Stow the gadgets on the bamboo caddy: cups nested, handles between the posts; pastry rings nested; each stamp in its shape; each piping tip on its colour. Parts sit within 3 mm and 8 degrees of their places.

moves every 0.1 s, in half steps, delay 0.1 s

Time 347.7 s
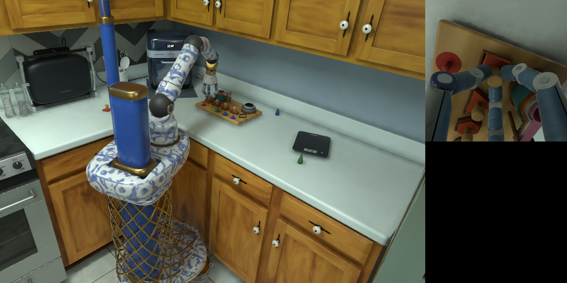C529 R504682712497599515580493560015t500484647i512507646m485508647e483588631

R500486497t499507497i496497498m509495495
R500494500t499507497
Rt499507497m509494495
Rt499507497
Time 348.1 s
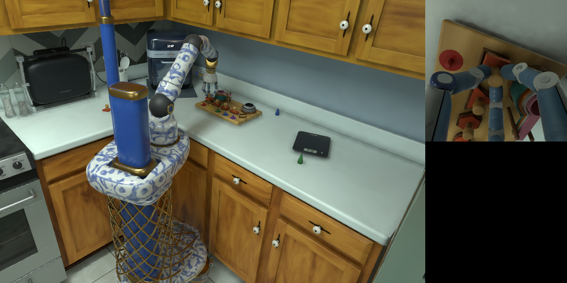C529 R504680712497599515580493560016t500484646i513507646m486509646e483587630

hold
R500500500497500498500
R502500501494502498500t499507497i494497498m509493495
R502502501493502500500t499507497i494496497
R500502500493502500500t499508497i493496497m510493495
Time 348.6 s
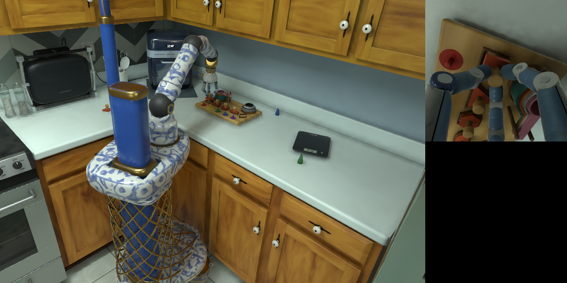C529 R505680712498599512580494560016t500484646i514508646m486509646e482588631

R500504500494502498500m510492495
R499506502t499508496
R500506500t499508496m510492494
R500504500t499508496i492496496m511492494
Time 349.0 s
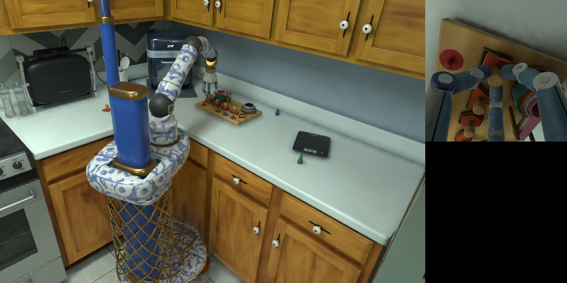C529 R505681712499600509581496559016t500485647i513508646m485508647e482590633

R500502500t499508496
Rt499508496
Rt499509496
Rt499509496i492495496
Rt499509496i491495496
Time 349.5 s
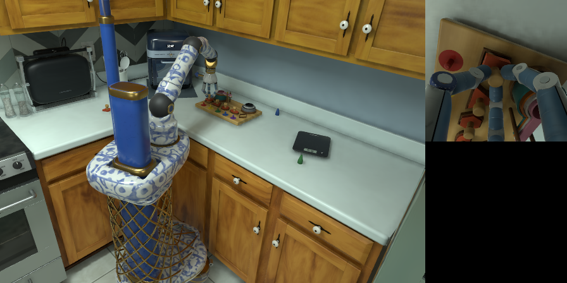C529 R505681712499600509581496559015t500485646i513508646m485508646e482590633

hold
R498500499501500498500
R497500498502498497500
R497500498502496497500
hold
R500504500501500498500
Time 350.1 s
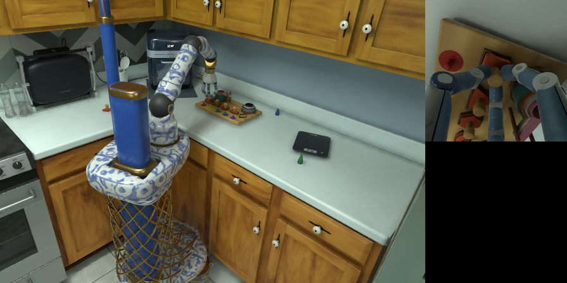C529 R504681712500599510580494560015t500485646i513508646m485508646e481589633

R502506501
R500506500
R501508498
R500508500
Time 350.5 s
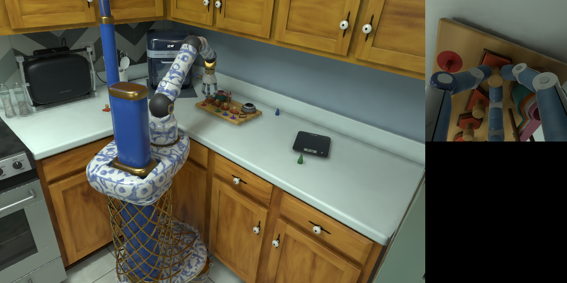C529 R504682712501599511580493560015t500485646i513508646m485508647e481589633

R500510500
hold
hold
R499508502
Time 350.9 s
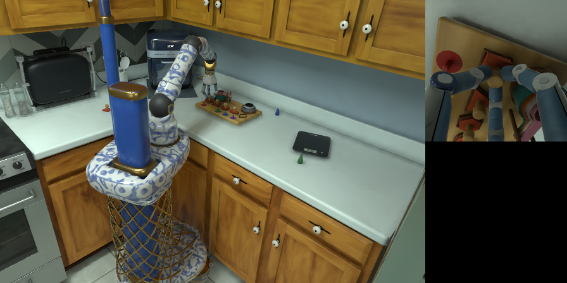C529 R505683712501599511580493560015t500485646i512508646m484508647e481589633

hold
Rt499508497i494495497m512492493
R499502502
R499494502
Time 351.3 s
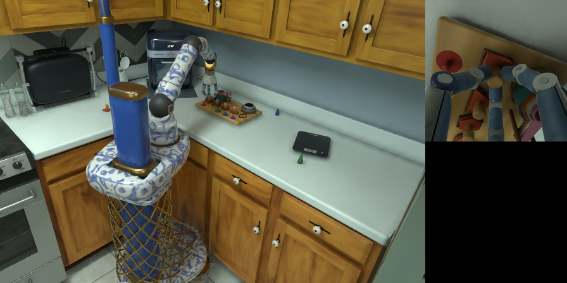C529 R505683712501599511580493560015t500485646i512508646m484508647e481589633

R499486502
R498480499t499508496m513491492
R498482499t499507496i494497497m511493494
hold
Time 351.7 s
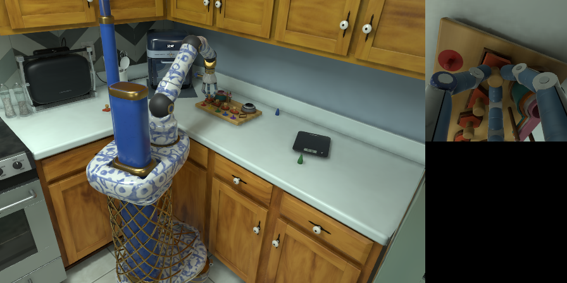C529 R504681712501599511580493560015t500484647i513507646m485508646e481588632

hold
hold
R502506501497498500500t499508497i493496497m512492494
R502512501497496500500
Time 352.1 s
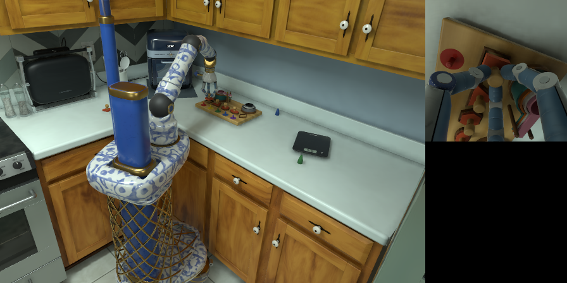C529 R504680712501599511580493560016t500484646i513508646m485508646e481588632

R500514503497496500500
R500510500t499509496i492496496m512492493
R500508500
R500508500
